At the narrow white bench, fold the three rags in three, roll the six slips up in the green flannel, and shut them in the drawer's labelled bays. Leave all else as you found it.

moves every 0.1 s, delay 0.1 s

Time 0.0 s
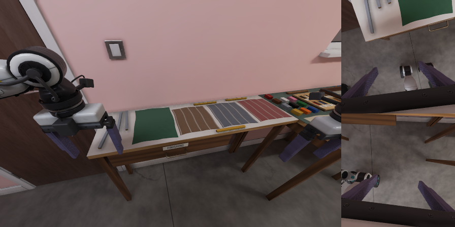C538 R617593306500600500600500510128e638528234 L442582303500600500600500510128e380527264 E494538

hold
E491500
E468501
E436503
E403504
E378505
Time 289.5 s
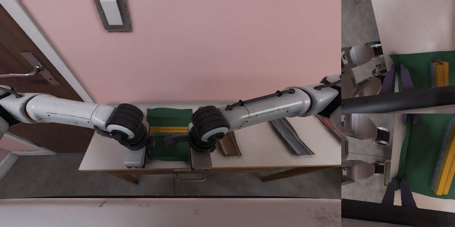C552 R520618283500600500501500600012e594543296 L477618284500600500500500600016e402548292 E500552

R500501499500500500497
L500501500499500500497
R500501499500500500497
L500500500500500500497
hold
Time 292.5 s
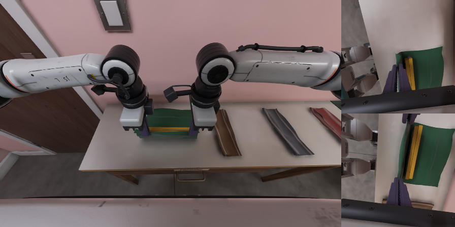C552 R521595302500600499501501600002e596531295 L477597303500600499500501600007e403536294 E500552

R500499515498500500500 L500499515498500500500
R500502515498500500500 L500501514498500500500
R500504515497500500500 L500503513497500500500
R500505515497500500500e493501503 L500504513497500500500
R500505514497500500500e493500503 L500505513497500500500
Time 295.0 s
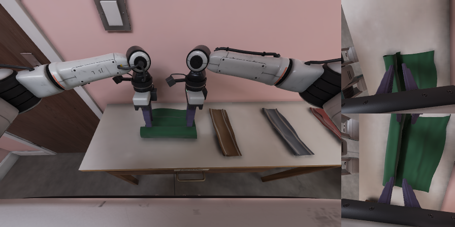C552 R521607320500599483501517598026e588538299 L477607320500598483500517598026e410542297 E500552

hold
hold
R500501502502500500500 L500501504502500500500
R500503504504500500500 L500502508504500500500
R500506504504500500500 L500505508504500500500
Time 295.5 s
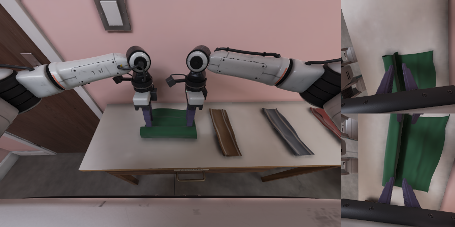C552 R521607321500599486501514599026e589538298 L477607321500599486500514599026e410542297 E500552

R500509503504500500500 L500509505504500500500
R500511501503500500500 L500511502503500500500
R500511500502500500500 L500510500502500500500
R500509501 L500510500
R500509501501500500500 L500510500501500500500
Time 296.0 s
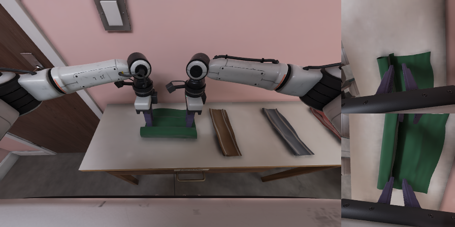C552 R521612322500600490501510600026e589540298 L477613323500600490500510600026e409544297 E500552

R499512500502500500500 L500511500502500500500
R500512500502500500500 L500512501502500500500
R500508505502500500500 L500508505502500500500
R500503509 L500503509
R500501510501500500500e496496502 L500500510501500500500
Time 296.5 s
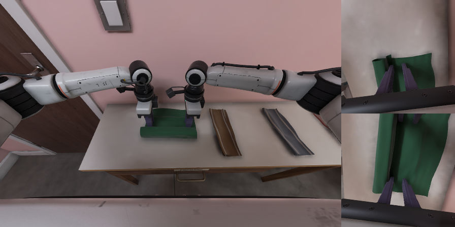C552 R521617324500600493501507600026e589543298 L477617325500600493500507600026e409546297 E500552

R499500511502500500500 L500500511502500500500
R499498513504500500500 L500499513504501500500
R500496514506500500500 L499496514506500500500
R500492512506500500500 L499492512506500500500
R500489509505500500500 L500489509504500500500
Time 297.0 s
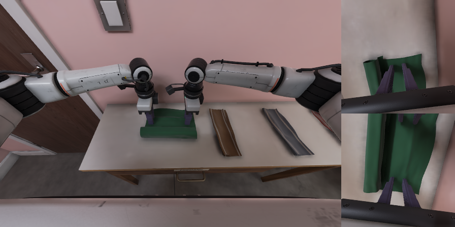C552 R520616331500600501501499600026e588540298 L477616331500600501501499600026e410544297 E500552

R500488508504500500500 L500488508504500500500
R500487508503500500500 L500487508504500500500
R500487508503500500500 L499487508504500500500
R500488508504500500500 L500488508503500500500
R500493505 L500493505502500500500
